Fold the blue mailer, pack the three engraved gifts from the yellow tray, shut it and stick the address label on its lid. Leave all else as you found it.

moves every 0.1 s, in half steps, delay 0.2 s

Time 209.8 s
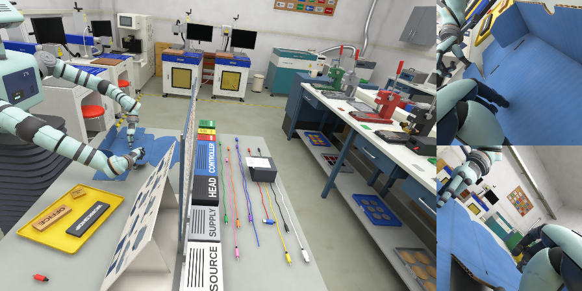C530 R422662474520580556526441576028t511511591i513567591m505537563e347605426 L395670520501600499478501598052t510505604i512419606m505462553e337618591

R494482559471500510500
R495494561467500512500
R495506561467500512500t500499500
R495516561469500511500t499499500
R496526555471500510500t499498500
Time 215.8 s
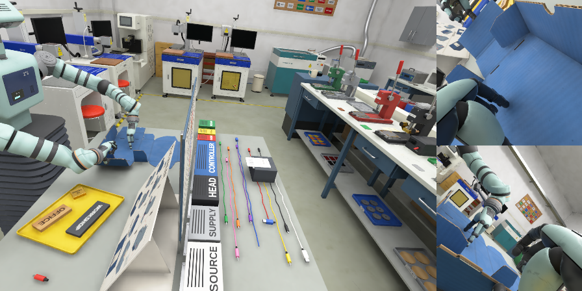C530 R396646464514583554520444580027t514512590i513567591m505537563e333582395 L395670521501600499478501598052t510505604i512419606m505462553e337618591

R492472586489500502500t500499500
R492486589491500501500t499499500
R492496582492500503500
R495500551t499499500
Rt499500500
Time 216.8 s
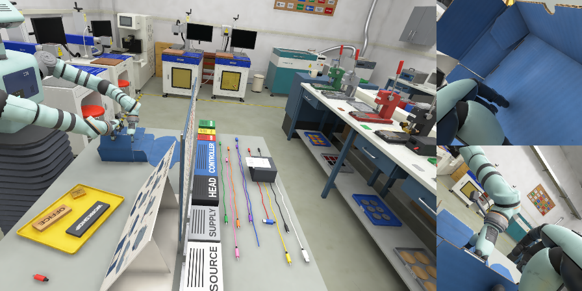C530 R393639490511589544522454586028t513511590i513567591m505537563e341574406 L395670521501600499478501598052t510505604i512419606m505462553e337618591

R502472489468492506500
R503474483468490506500
R503476479473488506500
R502484484482492502500
hold
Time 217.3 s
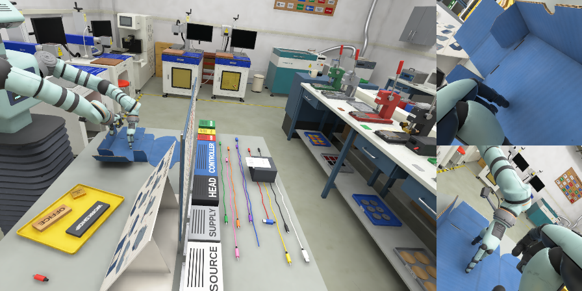C530 R393633486504598521518479596028t513511590i513567591m505537563e342554418 L395670521501600499478501598052t510505604i512419606m505462553e337618591

hold
hold
R471514507506512498500
R439528513512526497500
R428532511515530497500
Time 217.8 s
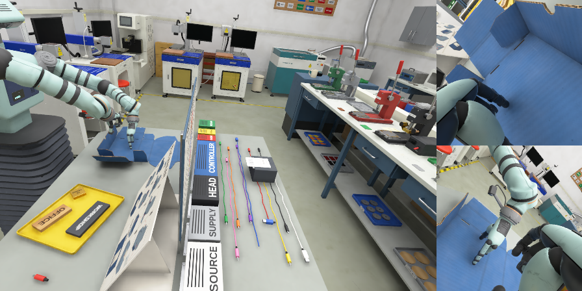C530 R393631484502599514515486598028t513511590i513567591m505537563e342550421 L395670521501600499478501598052t510505604i512419606m505462553e337618591

R428532511517530496500
R432534513516528495500
R437536513514528496500
R451540516514530493500
R470542517515530490500
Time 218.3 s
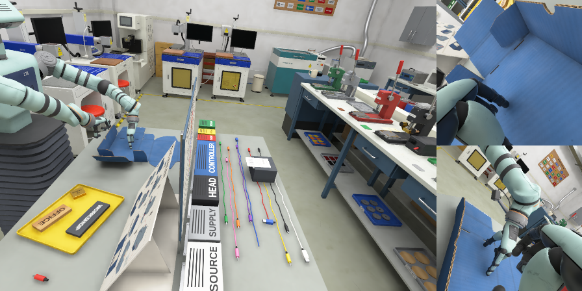C530 R375640488512596525539473588028t513511590i513567591m505537563e336561404 L395670521501600499478501598052t510505604i512419606m505462553e337618591

R490546518515528490500
R506550520515528490500
R517546522513526491500
R525538520507522493500e505564523
R533520514498512501500e520510527
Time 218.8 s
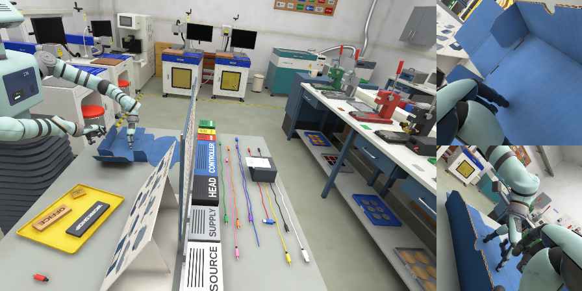C530 R368652493526591532559459570028t513511590i513567591m505537563e333592396 L395670521501600499478501598052t510505604i512419606m505462553e337618591

R535504510491504508500e528476527
R523498506493500507500
R509496503497498502500
R493490500499494498500t500501500
R484482498499488498500
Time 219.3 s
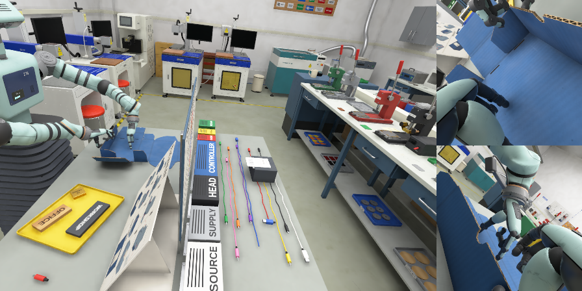C530 R375657496528592528566460564029t513511591i513567591m505537563e337596402 L395670521501600499478501598052t510505604i512418606m505462553e337618590

R484474498495482503500
R488470500493476507500
R493466500491474508500
R493468500489476509500
R496478501
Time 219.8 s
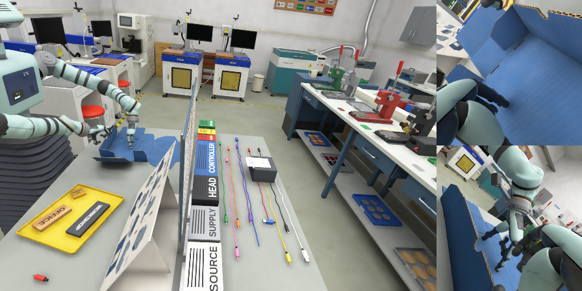C530 R372651496523593528557464573028t513511591i513567591m505537563e338588401 L395670521501600499478501598052t510505604i512419606m505462553e337618591

R500490500498496504500
hold
hold
R501500502
Rt501498503i500503504m500500503
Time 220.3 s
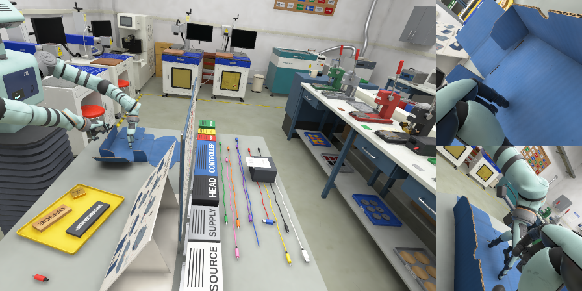C530 R371647495516595526550470581028t513511591i513567591m505537563e339577402 L395670521501600499478501598052t510505604i512419606m505462553e337618591

Rt501493510i501510511m499501517
Rt502485513i502517513m498519535
Rt499482510i503515509m498546538
Rt499485503i504511502m499546525
Rm500533508
Rm500518500
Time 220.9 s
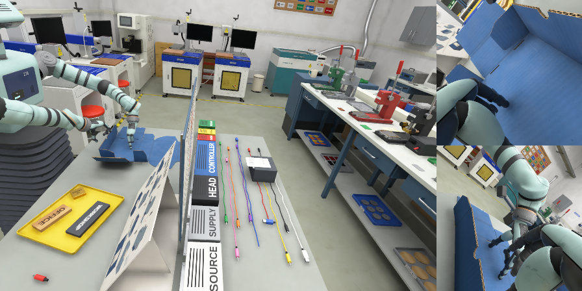C530 R371647496515595526551470581058t514498604i514585605m504552597e339577403 L395670521501600499478501598052t510505604i512418606m505462553e337618591

Ri501501500
Rm500505500
Rt500501501m501500500
R509500506496492501500t499506501i500495501m500495500 L499510506501498502500t503489502i501508502m500500501
R520502516489478502500i500495501 L504490507501494502500t503495502i501503501m500501504
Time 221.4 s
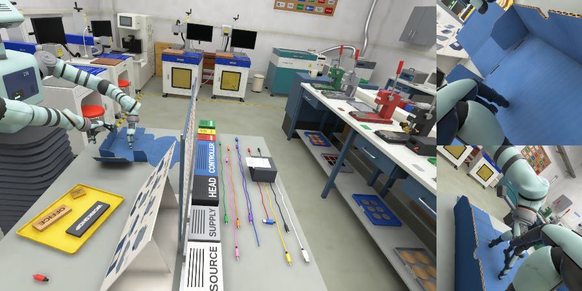C530 R371647496515595526551470581080t513490603i518589604m503590605e339577403 L395670521501600499478501598052t510505604i512418606m505462553e337618591

R528502520485470503500t500505501i500495501m500495500 L515472519498488501500t503501500i501498500m500499506
R527500523485468503500t500504501i500501500m500499500 L521460536494484499500t501507499i500494499m500501508
R524498522485470503500t500510501i500499500m500498500 L524462551493484497500i500494498
R524498522482470502500t500499500i500502499 L525470560493486497500
R526502521482470502500t500503500i500502499m500498500 L530476564492486496500
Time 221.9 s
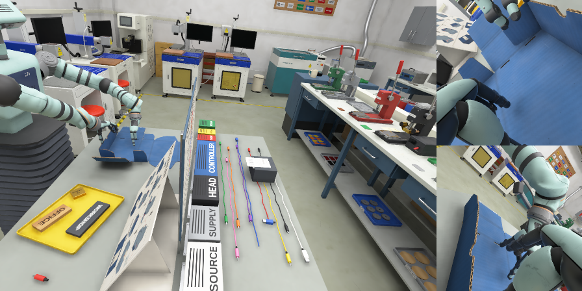C530 R377649500508598519531480593073t513497605i517581607m503584605e346562420 L400664526501600498469502595052t513504605i513417606m505463560e337615596

R528508520485470503500t500495499i500502499m500499500 L532482567492484496500i500499500
R526518521485468503500 L530492567491484497500
R525532520483468504500 L528500568489486495500
R519552514487478502500 L526508569487488492500
R508570509493488500500 L523514568487488492500
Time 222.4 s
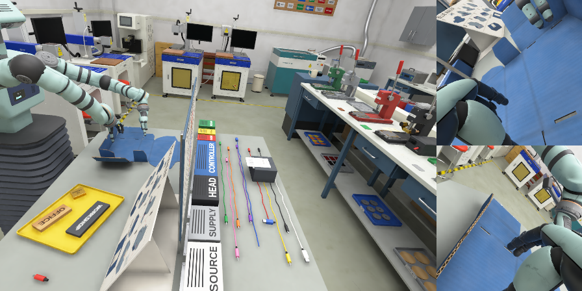C530 R384651505502600506505493600072t513498604i517583606m503582605e349557441 L408660542504599491457510590055t512506605i513415605m505464562e334614602

R501556502 L513512549491490494500
R498524497 L503504519
hold
hold
hold
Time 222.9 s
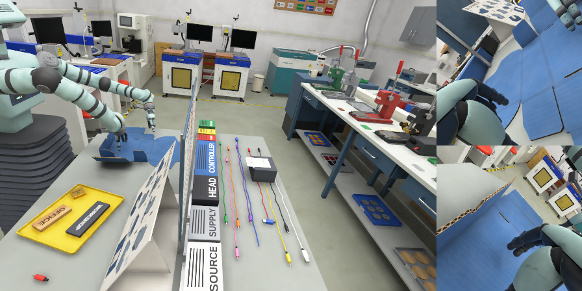C530 R387664507500600500493500600074t512496604i517583606m503582605e352568450 L414663557510598482450521584055t512506604i513415605m505464562e330618605

hold
hold
R496496498 L497496495
hold
L498496497
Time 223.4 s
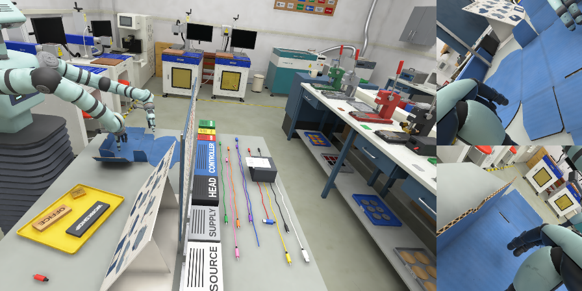C530 R387664507500600500493500600074t512496604i517583606m503582605e352569450 L414663557511598482450521584055t512506604i513415605m505464562e330618605

hold
hold
R498512497 L497502499t500497500i500503500
R498524497 L497506499t501494497i500509494
R496522498 L498508497t500490492i500512489
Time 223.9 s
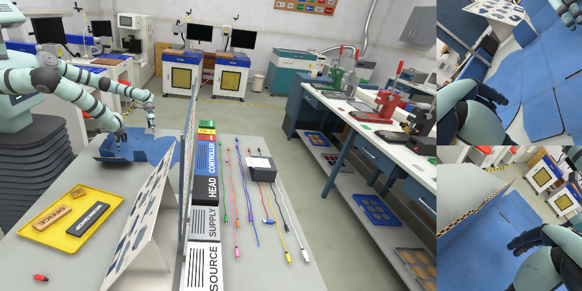C530 R387665507500600500493500600074t512496604i517583606m503583605e352568450 L414663556511598482450521584054t512506605i513415605m505464562e330617605

R496514498500500500500 L498508497t500489487i500511486
R498510497 L497508499t500490488i500505492
R499510498 L497506499t500496494i500503496
R497512499 L497508499t500497497i500502499
R496516498 L499510498t500498500i500504498
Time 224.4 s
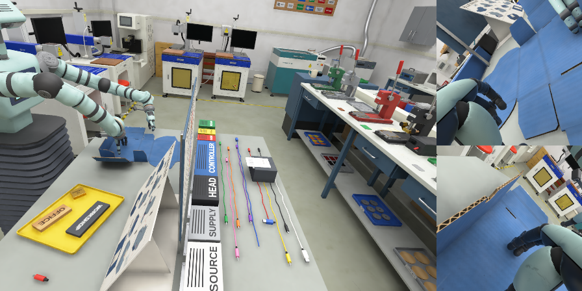C530 R387669506500600501493499600074t512496604i517583606m504583605e353573450 L414666556511598482450521584032t513491592i513430593m505464562e330619604

R498516497 L501518494t500500499i500501500
Rt501501501m500501502 L501524490500498500500t500498500i501503500
Ri501500500 L502522489t500499499i500499500
L502516489
L502508484
